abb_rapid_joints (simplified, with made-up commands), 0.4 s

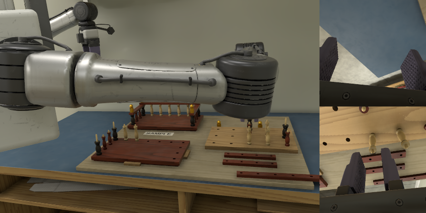R joints 81 33 -82 83 82 -93 4, 603 -186 112, 0 0 -100, 71 -71 0, 26. L joints 153 85 -127 129 111 -106 46, 321 403 293, 0 0 -100, 0 -100 0, 94. Torso joints 261. Base. Camera 24 -777 379, 43 86 -26, 88 -46 -8
T_ROB_R: MoveAbsJ [81.3,32.9,-81.7,83.0,82.4,-92.7,4.2], v10, fine, tool0;
T_ROB_R: g_MoveTo 26.2;
T_ROB_L: MoveAbsJ [152.7,84.6,-127.0,129.2,110.5,-106.3,45.7], v10, fine, tool0;
T_ROB_L: g_MoveTo 94.0;
Set_torso [261.2];
Set_base [0.0,0.0,0.0];

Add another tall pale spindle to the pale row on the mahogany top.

T_ROB_R: MoveAbsJ [80.6,32.7,-82.0,82.8,81.6,-91.9,4.2], v30, fine, tool0;
Set_base [0.1,0.0,0.0];
